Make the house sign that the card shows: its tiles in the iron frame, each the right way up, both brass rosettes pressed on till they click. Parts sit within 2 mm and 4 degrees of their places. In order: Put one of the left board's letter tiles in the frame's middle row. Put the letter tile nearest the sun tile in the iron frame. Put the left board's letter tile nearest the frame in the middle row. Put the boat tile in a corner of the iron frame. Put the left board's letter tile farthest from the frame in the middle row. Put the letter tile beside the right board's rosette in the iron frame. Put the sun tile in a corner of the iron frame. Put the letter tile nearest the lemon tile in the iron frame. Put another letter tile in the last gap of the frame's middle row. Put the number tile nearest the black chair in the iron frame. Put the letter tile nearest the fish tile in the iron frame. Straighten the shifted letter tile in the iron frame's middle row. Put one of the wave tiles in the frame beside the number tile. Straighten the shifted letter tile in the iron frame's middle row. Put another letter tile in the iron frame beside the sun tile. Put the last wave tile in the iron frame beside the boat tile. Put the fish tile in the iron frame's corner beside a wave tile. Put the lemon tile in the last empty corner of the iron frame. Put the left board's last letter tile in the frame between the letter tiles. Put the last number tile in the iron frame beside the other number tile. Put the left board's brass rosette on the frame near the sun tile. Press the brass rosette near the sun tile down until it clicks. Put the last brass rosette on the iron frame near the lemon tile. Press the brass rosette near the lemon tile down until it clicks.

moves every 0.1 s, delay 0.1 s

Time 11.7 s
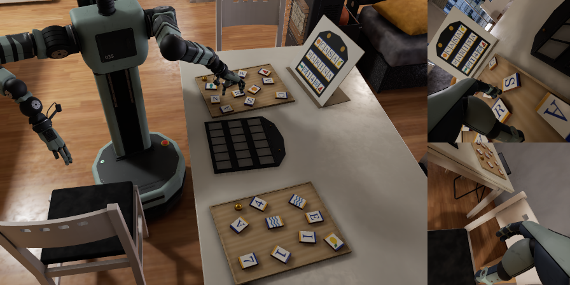C547 R369757483500600500568500426066t513500605i520579605m505579605r492534556e295686532 L525775593500600500403500475072t513503604i519421607m505417605r491466556e469685544

L495498501500490500500i501496498e492488500
L492497501500483500500i501496498e491481502
L488498501500474500500e493475505
L484498501500467499500e501468511
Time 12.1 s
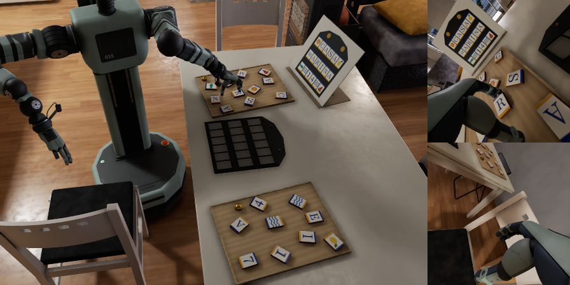C547 R369757483500600500568500426066t513500605i520579605m505579605r492534556e295686532 L522775593500600500410500457073t513504604i520420607m505417605r491466556e466680544

R500499501 L482499501500463499500e513465516
L481500501500461500500e520469518
L481501500499460500500e517479515
L481501501500461500500
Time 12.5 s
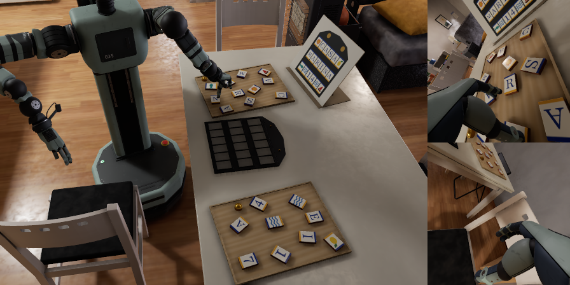C547 R369757483500600500568500426066t513500605i520579605m505579605r492534556e295685532 L515774593500600500445500417073t513504604i520420607m505417605r491466556e471667550

L482500501500463500500
L485500501500468500500
L488502501500475500500
L491503501500481501500
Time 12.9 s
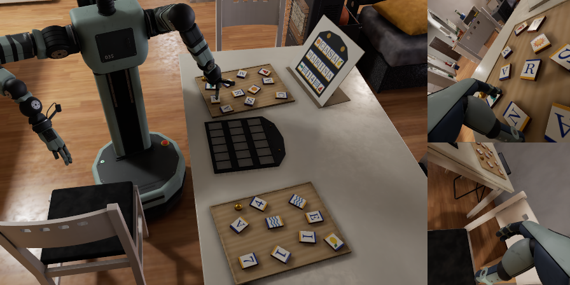C547 R369757483500600500568500426066t513500605i520579605m505579605r492534556e295686532 L508774593501600500493500400073t513504604i520420607m505417605r491466556e477662555

L494502501500487501500
L496501501499493500500
L498501501499496500500
hold
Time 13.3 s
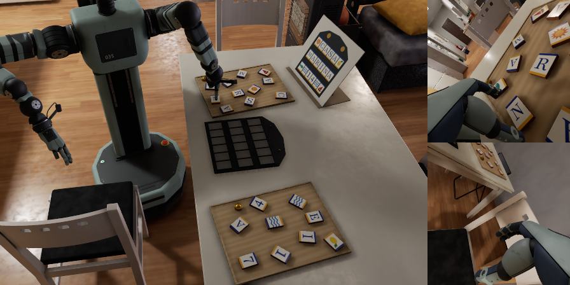C547 R369757483500600500568500426066t513500605i520579605m505579605r492534556e295686532 L505775593500600500509500400073t513504604i520420607m505417605r491466556e482661557

L500500501500500500500
hold
hold
L501501501
L501504502
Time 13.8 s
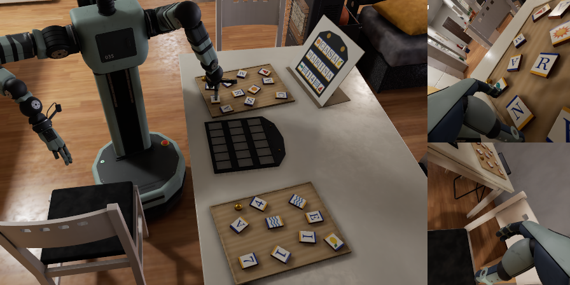C547 R369757483500600500568500426066t513500605i520579605m505579605r492534556e295686532 L505775593500600500510500401073t513504604i520420607m505417605r491466556e482661558

L500506502
L500506502
L500505501
L500505502
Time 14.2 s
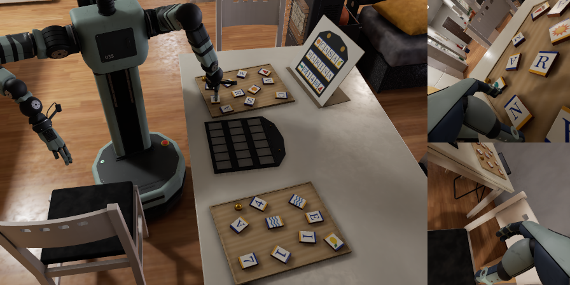C547 R369757483500600500568500426066t513500605i520579605m505579605r492534556e295686532 L505777593500600500510500401073t513504604i520420607m505417605r491466556e483663557

L500506502
L500506502500501500500
L500506502
L500505502
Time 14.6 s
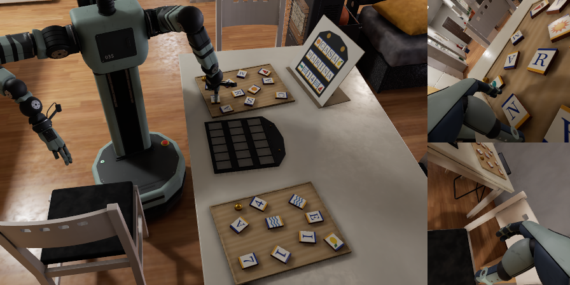C547 R369757483500600500568500426066t513500605i520579605m505579605r492534556e295686532 L505780593500600500510500400073t513504604i520420607m505417605r491466556e484665556

L500505502
L500505501
L500505501
L500505501
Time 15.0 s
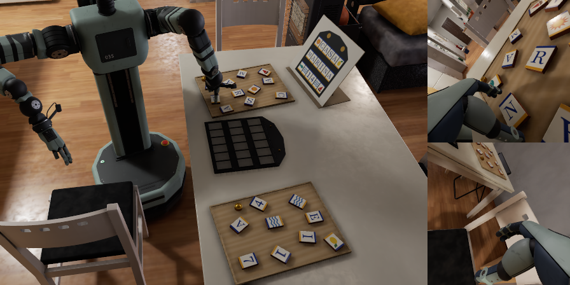C547 R369757483500600500568500426066t513500605i520579605m505579605r492534556e295686532 L505782594500600500509500400073t513504604i520420607m505417605r491466556e485668555

L500505501
L501504501
L501503501
L500503501
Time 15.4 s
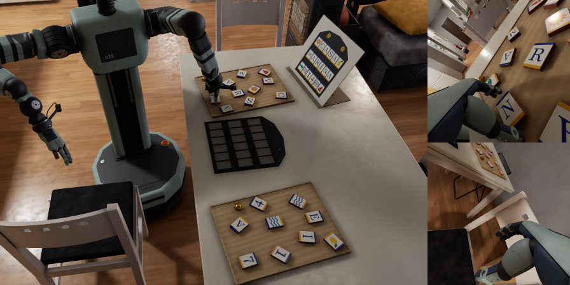C547 R369757483500600500568500426066t513500605i520579605m505579605r492534556e295686532 L505784594500600500509500400073t513504604i520420607m505417605r491466556e486670555

L500504501
L500504501
L500503501
L500503501
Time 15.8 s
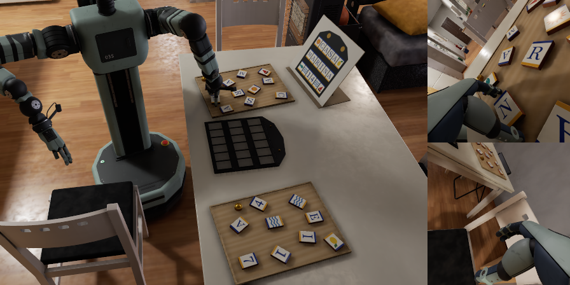C547 R369757483500600500568500426066t513500605i520579605m505579605r492534556e295686532 L505786594500600500509500400073t513504604i520420607m505417605r491466556e486671555

L500503501
L500503501i500496498
L500500501i500495497
Li500494496
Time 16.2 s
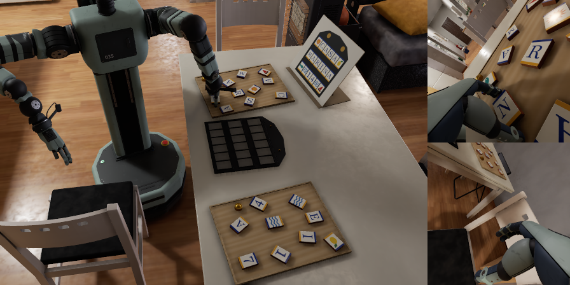C547 R369757483500600500568500426066t513500605i520579605m505579605r492534556e295686532 L505786594500600500509500400073t513504604i520420607m505417605r491466556e487672554

Li500495496
Li500499499
Li500501501
Li500502502
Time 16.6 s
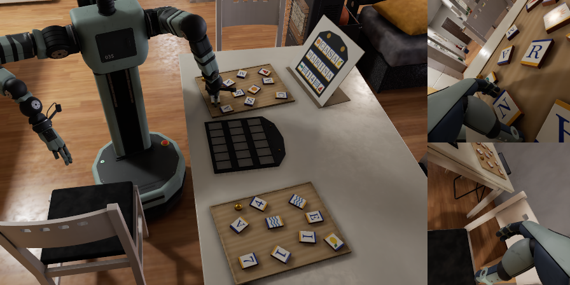C547 R369757483500600500568500426066t513500605i520579605m505579605r492534556e295686532 L505786594500600500509500400076t513505604i520415603m505417605r491466556e486672554

L501499501t500497500i500504501m500503500
L501498500t500494501i500507501r500500499
L501497500t500489501i500509501m500505500r500500498
Lt500484501i500510501m500507500r500500497
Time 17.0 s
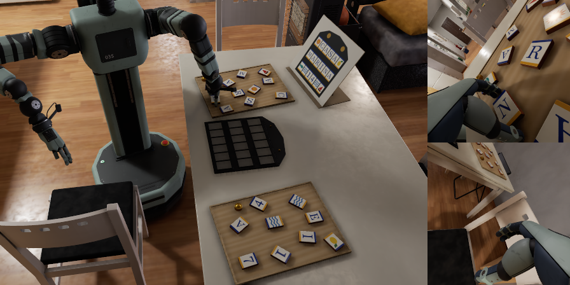C547 R369757483500600500568500426066t513500605i520579605m505579605r492534556e295686532 L505786593500600500509500400070t513502605i520420605m505419605r491466556e486671555

Lt500501499i500501500m500502500r500500501
Lt500502499i500501499m500504500
Lt500506499i500497499m500505500
hold
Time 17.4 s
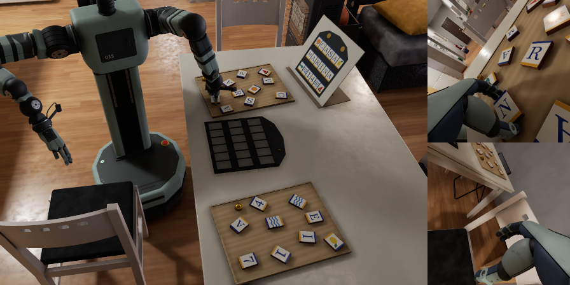C547 R369757483500600500568500426066t513500605i520579605m505579605r492534556e295686532 L505785593500600500509500400059t513496605i520425606m505423605r491467555e486671555

Li500498500m500505500
Lt500499500i500502500m500501500
Lt500492501i500505501m500502500r500500499
Lt500486500i500508500m500504499r500500497
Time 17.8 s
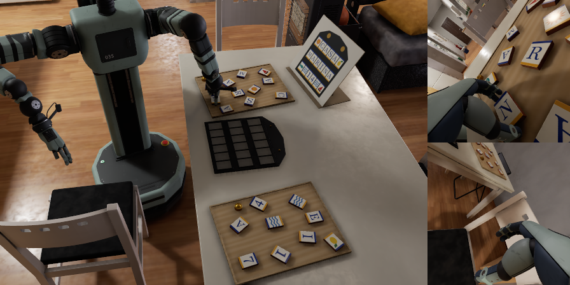C547 R369757483500600500568500426066t513500605i520579605m505579605r492534556e295686532 L505785593500600500509500400059t513498604i520424605m505429605r491466556e486671555

Lt501484499i500508500m500506499
Lt500487499m500507499
L500497501t500487499i499507500m500509499r500500498
L500491501t500487499m500510499r500500498
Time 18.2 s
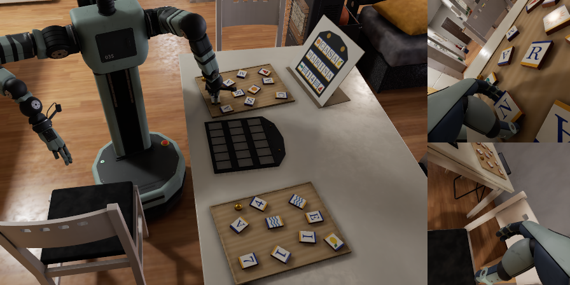C547 R369757483500600500568500426066t513500605i520579605m505579605r492534556e295686532 L505786593500600500509500400052t513493605i520428605m505429605r491466553e486671555

L501486499500501500500r500500498
L502484495500504500500m500509499r500500498
L504485488500508501500
L508487477501513501500t501485499r500499498
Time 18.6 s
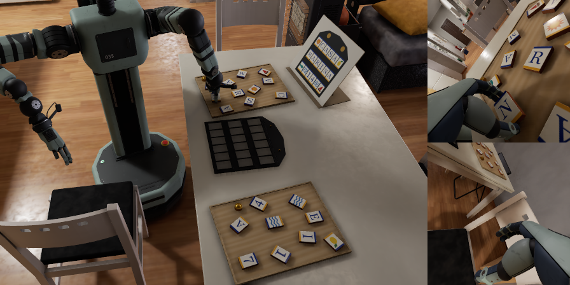C547 R369757483500600500568500426066t513500605i520579605m505579605r492534556e295686532 L506781592500600500507500400051t513494605i520429606m505430605r491466551e484666555

L513491465501518501500
L517496454501524501500
L519498447501528501500r500499498
L520499444502530501500
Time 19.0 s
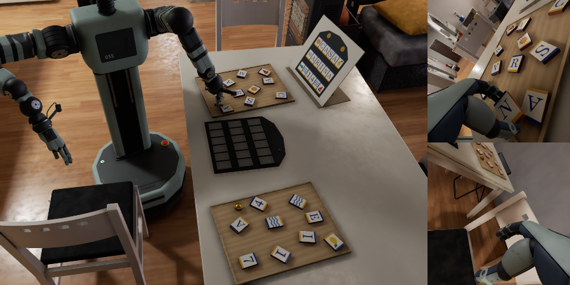C547 R369757483500600500568500426066t513500605i520579605m505579605r492534556e295686532 L510777578499600502481501402051t513494605i520429606m505430605r491465549e474665552

L519500445502530501500e485513490
L520500445502530501500e494512493
L520500446502529501500e498513494
L520499446502529501500e499515494
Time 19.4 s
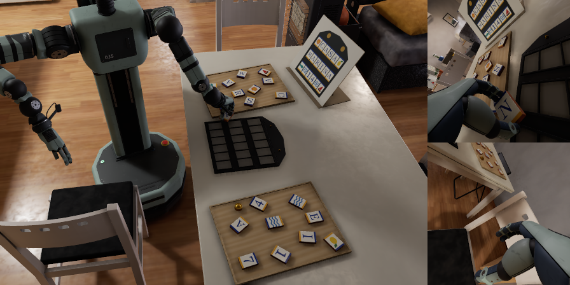C547 R369757482500600500568500426066t513500605i520579605m505579605r492534556e295686532 L518777554499600506441504419051t513494605i520429606m505430605r491465547e467670548

L519499445502530500500e498517494
L519499445501530500500e499518494
L518500449501528500500e500519494
L517501455501525499500e500520494
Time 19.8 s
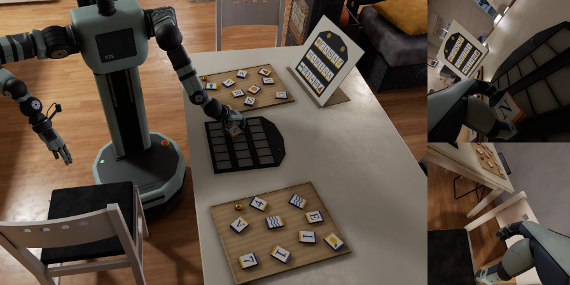C547 R369758483500600500568500426066t513500605i520579605m505579605r492534556e295686532 L526777531501600509413505451051t513494605i520429606m505430605r491465547e466677545

L513503464501520499500
L510504473501516499500t499485499i500506500r500499500
L507504482500511500500
L504504490500506500500
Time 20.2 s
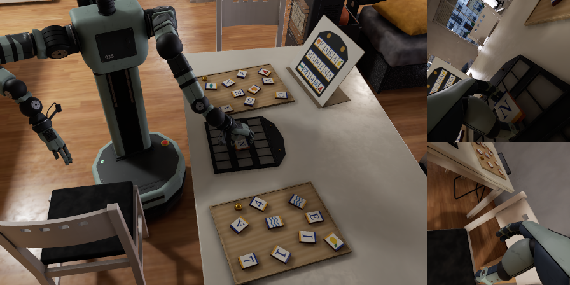C547 R369758483500600500568500426066t513500605i520579605m505579605r492534556e295686532 L531778514505599510402507480051t513494605i520429606m505430605r491464547e466684543

L502503496500503500500
hold
L501500501
hold
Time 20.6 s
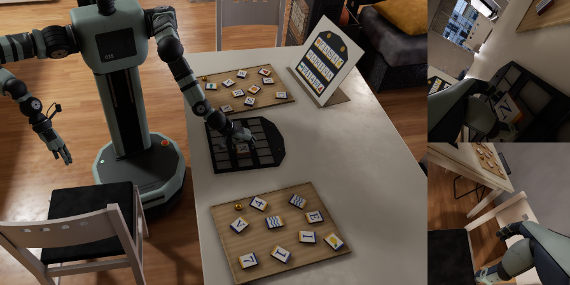C547 R369757483500600500568500426066t513500605i520579605m505579605r492534556e295686532 L533780511505599510401507486051t512494605i520429606m505430605r491464547e466686543

hold
Lt501485499
hold
L501502502499500500500
L501508503499501499500
L501512503499501499500
L501511502
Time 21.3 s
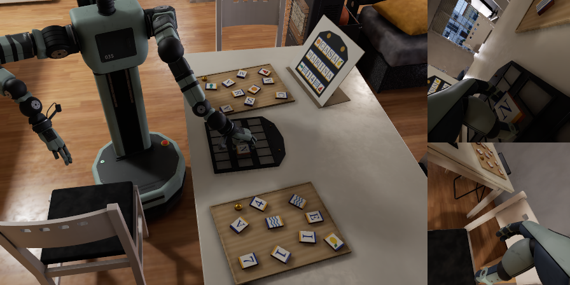C547 R369757483500600500568500426066t513500605i520579605m505579605r492534556e295686532 L533781511506599509401507487051t512494605i520429606m505430605r491464547e467687543

L501507501
L500505501
L500502500
L499501499
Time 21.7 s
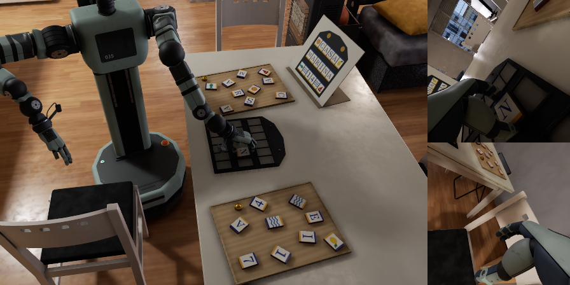C547 R369757483500600500568500426066t513500605i520579605m505579605r492534556e295686532 L533785511507599509401508487051t512494605i520429606m505430605r491464547e467690543

L499501500499500501500t502485499
L500502501496501502500
L501502502493501503500
L501502502493500504500
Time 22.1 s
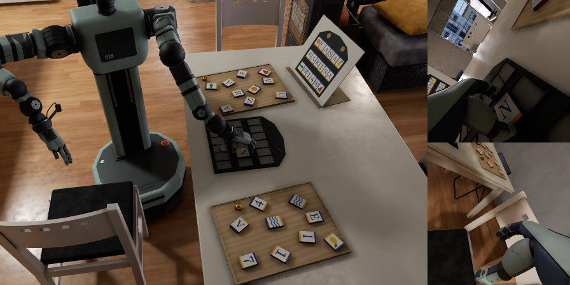C547 R369757483500600500568500426066t513500605i520579605m505579605r492534556e295686532 L533786511505600507401506487051t512493605i520429606m505430605r491464547e468690543

L501501501495500503500t501492500i500503500m500505499
L501501501497500502500t500499500i500501500m500501500
Lt500501500i500499500m500499500
hold
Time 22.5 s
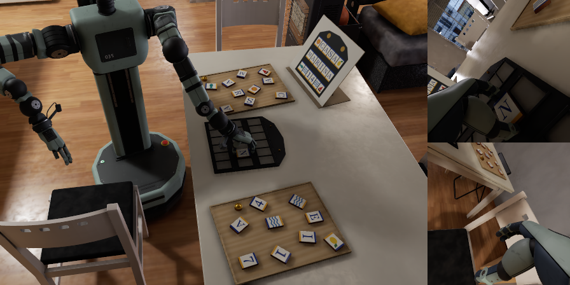C547 R369757483500600500568500426066t513500605i520579605m505579605r492534556e295686532 L533786511501600499401501487052t512494605i520429606m505430605r491464547e471687544

Lt500501500i500499500m500499500
Li500498500m500499500
Lt500503500i500496500m500496500
Lm500496500
Lr500500501
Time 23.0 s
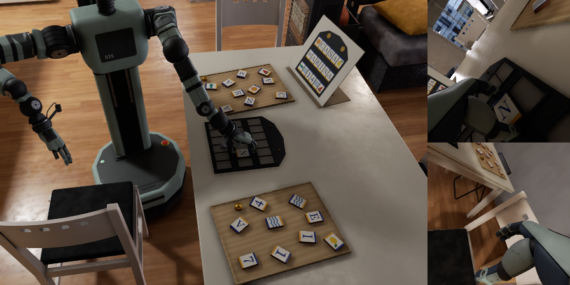C547 R369757483500600500568500426066t513500605i520579605m505579605r492534556e295686532 L533787511501600499401501487057t512496605i520426606m505427605r491464547e471687544

Lt501500500m500498500r500501504
L500496502t501502500i500497500m500496500r500501504
L500491502m500497500r500501504
L500485504r500501504
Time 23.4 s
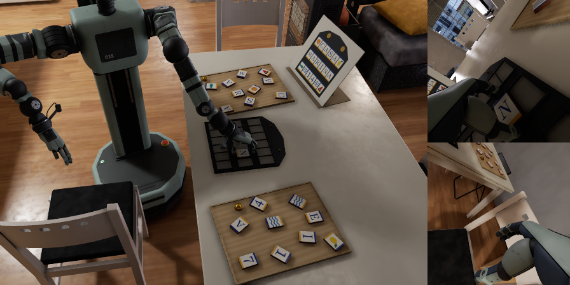C547 R369757483500600500568500426066t513500605i520579605m505579605r492534556e295686532 L533786511501600499401501487062t512498605i520424606m505423605r491465550e471687544

L500483508r500501504
L500483517500499500500r500501503
L500487529500498500500
L500491542500497500500
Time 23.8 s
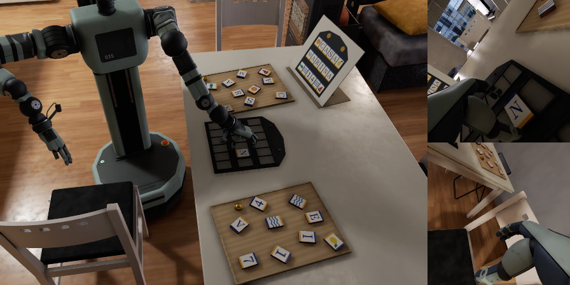C547 R369757483500600500568500426066t513500605i520579605m505579605r492534556e295686532 L533780514501600499401501487066t513500605i520422606m505421605r491466555e470680545

L500496554500496500500
L500499561501496501500e504485507
L500501565501496501500
L499501566500495500500
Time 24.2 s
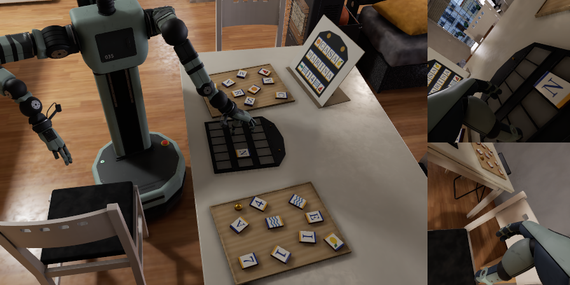C547 R369757483500600500568500426066t513500605i520579605m505579605r492534556e295686532 L533777535501600499402501482066t513500605i520422606m505421605r491466555e471671548

L499500565500495500500
L500500564500496500500
L500500565501496501500
L499501564501496501500
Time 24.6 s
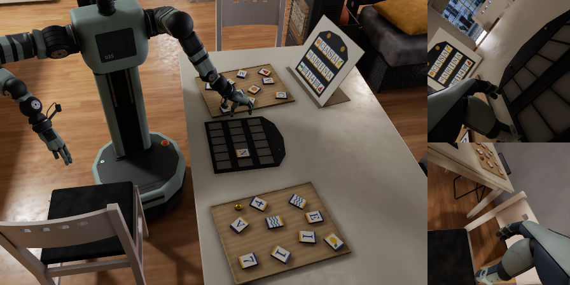C547 R369757483500600500568500426066t513500605i520579605m505579605r492534556e295686532 L533777562501600499403501476066t513500605i520422606m505421605r491466555e477667552

L499501564500496501500
L499501562500496500500
L499502554500496500500
L499503544500497500500
